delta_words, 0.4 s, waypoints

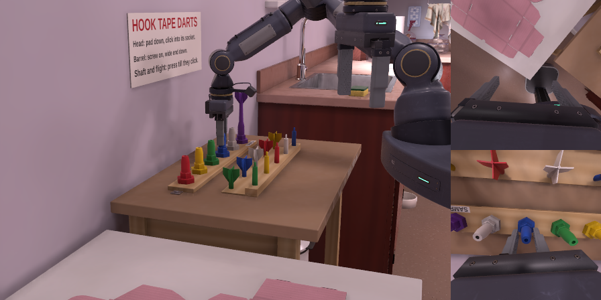R -12 366 1490, 0 100 0, -21 0 -98, 30. L 207 127 815, 0 100 0, -18 0 98, 110. Camera 1266, 0 26 97, 100 0 0

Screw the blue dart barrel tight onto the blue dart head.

R right 0 ccw 7 close 30 L right 0
